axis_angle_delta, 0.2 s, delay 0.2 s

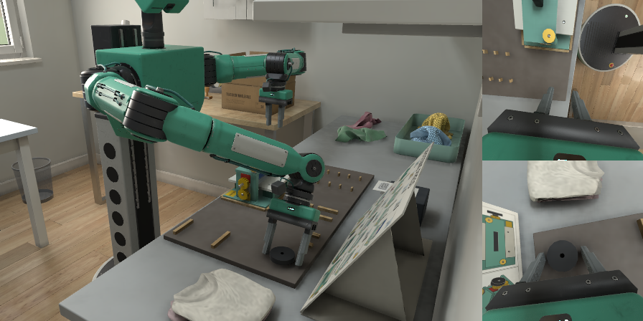R 700 -313 29, -1 -50 -87, -100 2 0, 73. L 422 197 185, -1 0 -100, -100 8 1, 36. Base. Camera 998 -1008 546, -48 80 -36, 86 51 1

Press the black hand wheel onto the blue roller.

right position: 0.0 0.0 0.0; rotation: -0.02 -1.00 -0.06 0.4; gripper: 4.7
left position: 0.0 0.0 0.0; rotation: 1.00 -0.05 0.04 0.1
base: 0.0 0.0 0.0
